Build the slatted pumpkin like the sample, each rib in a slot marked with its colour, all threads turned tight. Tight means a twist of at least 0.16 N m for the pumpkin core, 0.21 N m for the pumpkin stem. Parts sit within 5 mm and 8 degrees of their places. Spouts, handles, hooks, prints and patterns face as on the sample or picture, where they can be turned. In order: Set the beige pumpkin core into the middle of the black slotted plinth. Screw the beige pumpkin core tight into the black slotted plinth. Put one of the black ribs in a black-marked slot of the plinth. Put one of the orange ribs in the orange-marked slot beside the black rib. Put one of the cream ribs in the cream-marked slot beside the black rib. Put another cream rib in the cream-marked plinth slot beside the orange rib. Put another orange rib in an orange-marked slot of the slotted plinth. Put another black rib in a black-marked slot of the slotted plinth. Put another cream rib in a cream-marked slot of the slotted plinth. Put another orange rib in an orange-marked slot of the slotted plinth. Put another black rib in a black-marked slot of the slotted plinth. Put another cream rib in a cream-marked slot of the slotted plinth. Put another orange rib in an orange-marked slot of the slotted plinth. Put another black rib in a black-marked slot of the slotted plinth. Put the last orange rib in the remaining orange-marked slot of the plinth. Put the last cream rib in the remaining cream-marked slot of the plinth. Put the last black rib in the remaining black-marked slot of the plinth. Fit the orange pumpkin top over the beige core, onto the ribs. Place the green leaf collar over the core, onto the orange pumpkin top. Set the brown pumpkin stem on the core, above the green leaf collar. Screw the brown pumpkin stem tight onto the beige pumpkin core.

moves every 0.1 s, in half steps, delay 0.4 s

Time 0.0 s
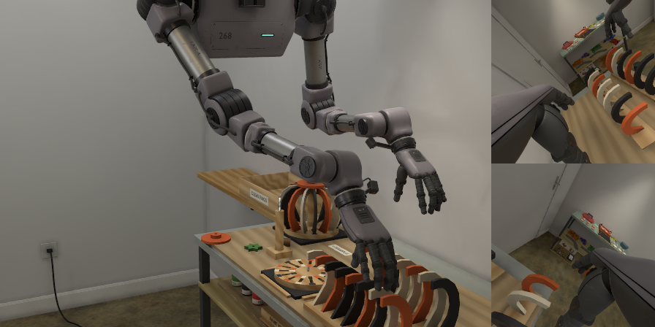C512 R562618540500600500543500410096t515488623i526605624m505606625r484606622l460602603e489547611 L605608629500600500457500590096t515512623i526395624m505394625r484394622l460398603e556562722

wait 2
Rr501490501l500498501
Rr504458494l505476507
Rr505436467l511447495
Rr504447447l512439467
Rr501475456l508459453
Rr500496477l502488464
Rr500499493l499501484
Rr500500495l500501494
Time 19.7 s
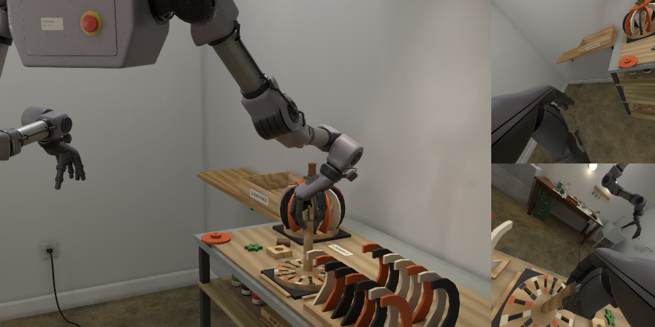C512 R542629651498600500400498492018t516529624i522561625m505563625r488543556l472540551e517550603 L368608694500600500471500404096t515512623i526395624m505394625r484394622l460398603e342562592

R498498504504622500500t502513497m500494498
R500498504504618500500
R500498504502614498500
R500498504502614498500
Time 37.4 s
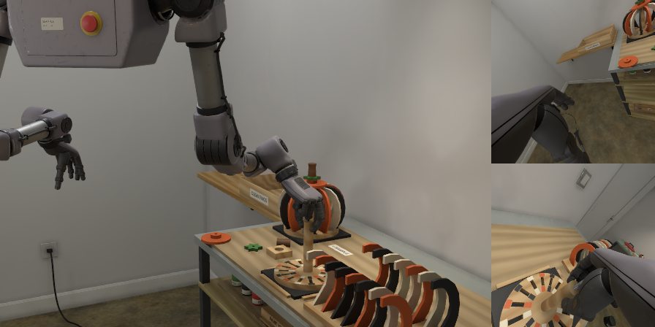C512 R542630652500600499587499451026t516525624i522567626m505565626r488543556l472540551e483564597 L368608694500600500471500404096t515512623i526395624m505394625r484394622l460398603e342562592

R500500500502380500500r500500503
R500498500504382500500
R500498498504386500500
R502498498502390500500
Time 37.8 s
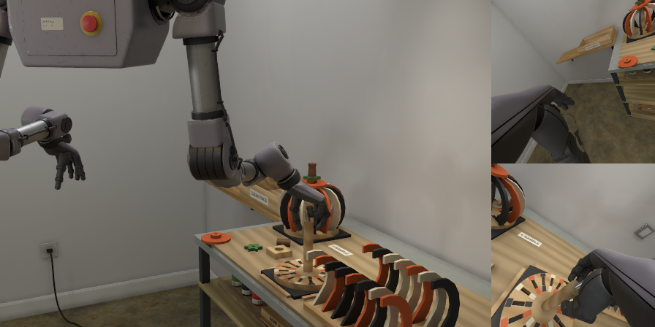C512 R541630652501600499594500534034t515523624i523572625m505571625r489540563l473538557e481567574 L368608694500600500471500404096t515512623i526395624m505394625r484394622l460398603e342562592

R502498500502390500500
R502496502502388502500
R500498500502388502500
R502498500500382502500
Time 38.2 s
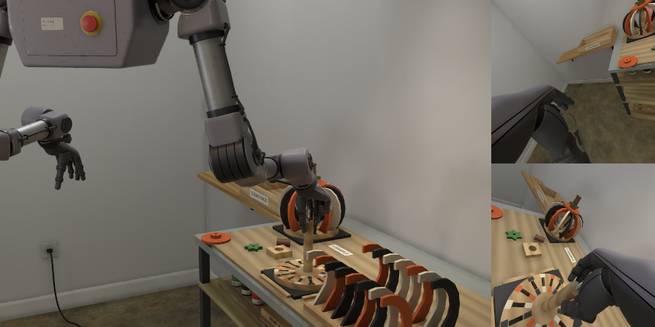C512 R541630651501600501541499591033t515523624i523571625m505571625r489540566l473537559e493564560 L368608694500600500471500404096t515512623i526395624m505394625r484394622l460398603e342562592

R500498500500380504500
R500498502500378504500
R500498502500376504500
R498498502498378502500
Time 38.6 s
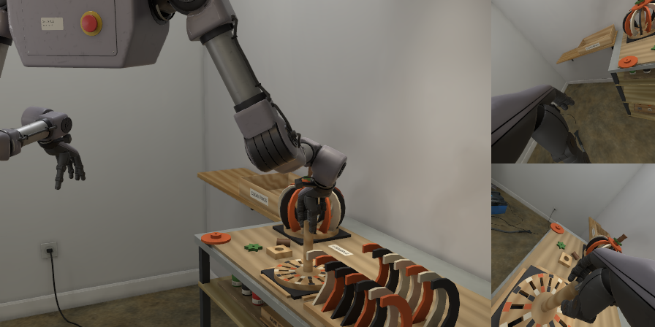C512 R542630651501600502464499593033t515523624i523571625m505571625r489540566l473537559e512557561 L368608694500600500471500404096t515512623i526395624m505394625r484394622l460398603e342562592

R498496502498380500500t500503500i500498500m500498500
R498496502498392500500t500504500i500496500m500496500
R500496500496406500500t500504500m500496500
R500498500496428498500t500504500i500496500m500496500
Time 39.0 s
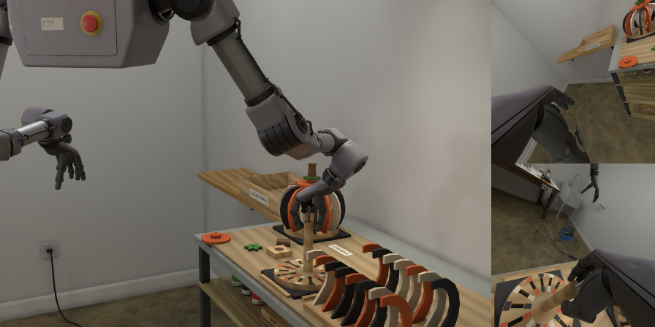C512 R542630651499600502406499534033t515523624i523571625m505571625r489540566l473537559e519554584 L368608694500600500471500404096t515512623i526395624m505394625r484394622l460398603e342562592

R500500500498452498500t500504500i500496500m500496500
R498500498498476500500i500496500m500496500
R500500500t500499500i500496500m500496500
Rt500503499i500499500m500499500
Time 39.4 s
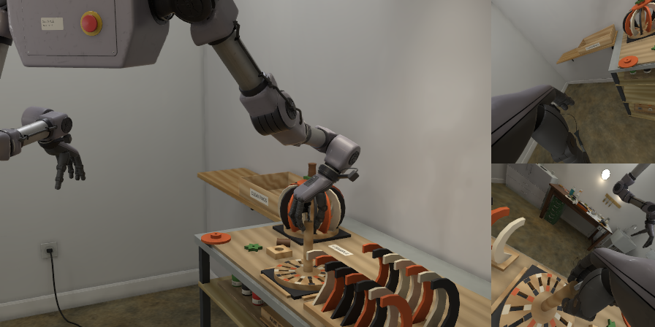C512 R542630652499600501407500463026t515527624i522568625m505567625r489540566l473537559e515547611 L368608694500600500471500404096t515512623i526395624m505394625r484394622l460398603e342562592

Rt501509498i500498499m500498499r500501498l500500498
R500500500t501514496i500496498m500496497r500500497
Rt501512497l500500497
Rt501512497i499494499m500494498r500500497
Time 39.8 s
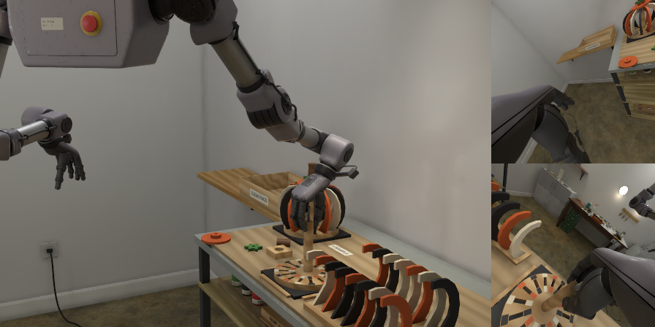C512 R542630652499600500414500449022t515528624i522565625m505564625r489540566l473537559e513545617 L368608694500600500471500404096t515512623i526395624m505394625r484394622l460398603e342562592

R498498500500510500500r500500497l500500498
R498498500500526500500l500500498
R498498498500550502500r500500497l500500498
R498498500500574502500
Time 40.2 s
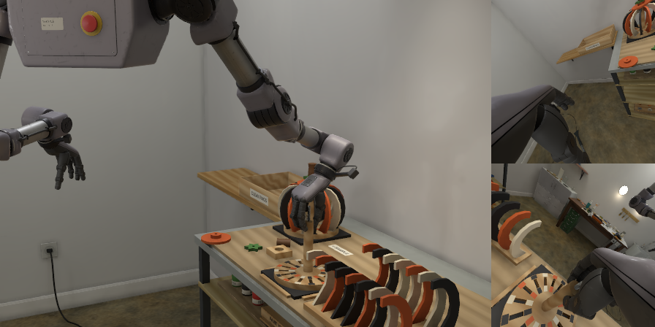C512 R542630652500600500414500449020t515530624i522565625m505565624r489540563l473537557e513545618 L368608694500600500471500404096t515512623i526395624m505394625r484394622l460398603e342562592

R498498498500594502500r500501497l500501498
R498498498500612502500
R498498500502618502500
R498498500504622502500r500501499l500501498
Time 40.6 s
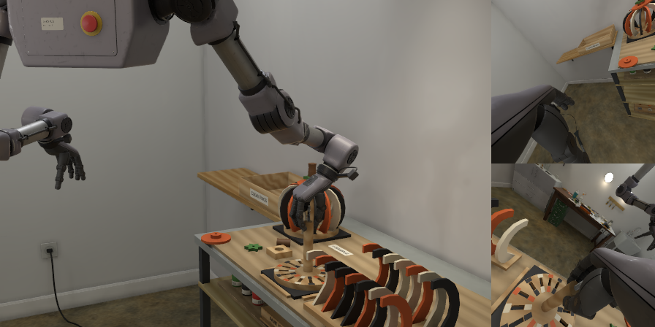C512 R542630651499600500404499472019t515530624i522564625m505564625r489540559l473537554e515547613 L368608694500600500471500404096t515512623i526395624m505394625r484394622l460398603e342562592

R498498500504624500500
R500498500504624500500
R500498502504620500500t503512497r500501499l500501499
R498498502504618500500
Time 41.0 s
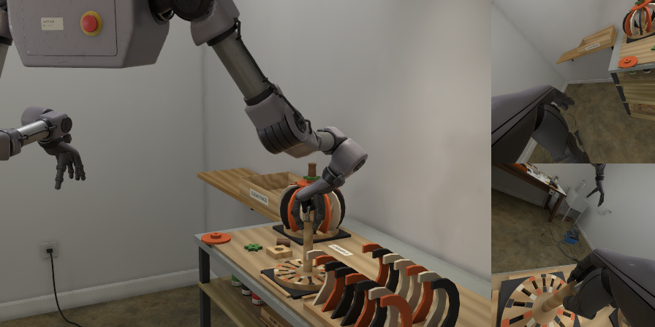C512 R542630651499600500411500546019t514530624i522564625m505564625r488541557l473538553e519553588 L368608694500600500471500404096t515512623i526395624m505394625r484394622l460398603e342562592

R498498502502612498500
R500498502502608498500
R500498502500610498500
R500500502500610498500
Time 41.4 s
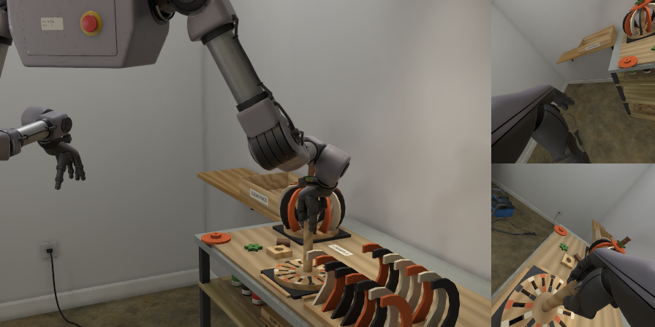C512 R542630651499600501478499598019t515530624i522565625m505564625r488542556l472540551e514557563 L368608694500600500471500404096t515512623i526395624m505394625r484394622l460398603e342562592

R500500502498614496500
R500500502498620496500
R500500502498620498500
R500498502498622498500
